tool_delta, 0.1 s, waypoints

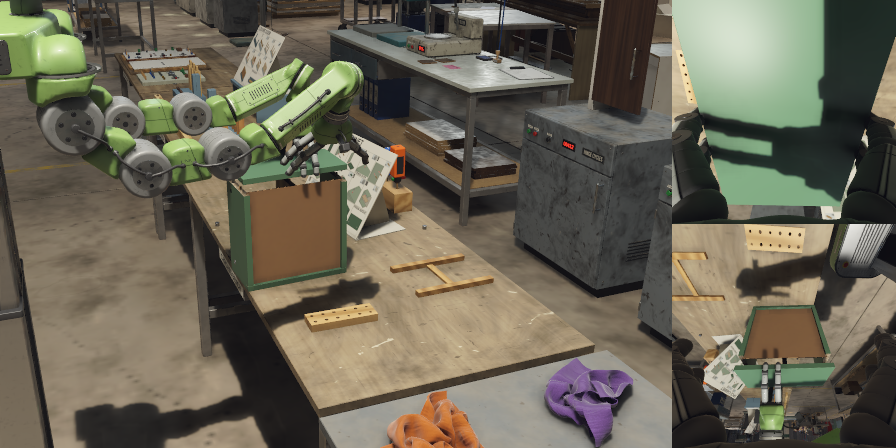R -28 578 1749, -17 91 39, -92 0 -40, 126, tips 19 -99 129, 18 99 131, -18 99 131, -18 -99 131. L -104 670 2021, -1 100 -1, -40 1 92, 126, tips 19 85 138, 18 -86 138, -18 -86 138, -18 87 138. Base. Camera 988, 0 39 92, 100 0 0

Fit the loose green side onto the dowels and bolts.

R500500500499500500500i500502499m500501499r500499499 L501500500500500500500t500466510i500560511m500548511r500454511 B500500500
